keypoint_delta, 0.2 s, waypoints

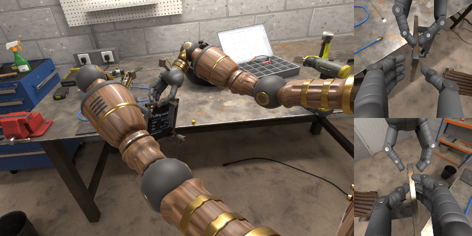R -115 397 679, -59 55 -59, -74 -8 67, 7, tips 0 -14 144, 23 6 146, 0 10 147, -23 6 146. L -161 400 622, 36 80 48, 79 1 -61, 34, tips 0 27 145, 23 -25 147, 0 -25 147, -23 -25 147. Camera 596, -6 57 82, 99 10 0

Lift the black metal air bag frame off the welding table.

R497498498495499503505500495t500521489i500493497m500484492r500491496 L501508503499499499500499499t500501500i500501499m500501499r500501499
